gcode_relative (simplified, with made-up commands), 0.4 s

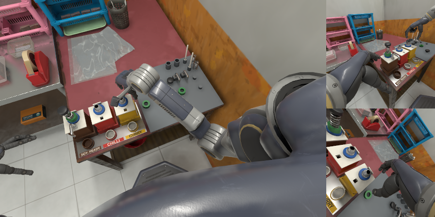R 477 -19 189, 8 -3 -100, 91 42 5, 63, tips 15 8 125, 24 86 126, 6 86 125, -10 40 66, -21 40 60. L 349 374 192, 4 -61 -79, -92 28 -26, 96, tips 15 12 123, 21 -106 124, 4 -106 125, -13 -107 122, -28 -104 102. Base. Head -22 64. Camera 90 -21 763, 41 -16 -90, -37 -93 0

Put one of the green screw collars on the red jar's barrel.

T1 G91 G1 X3.7 Y-49.3 Z-55.5 A1.9 B3.5 C10.7 S63.6
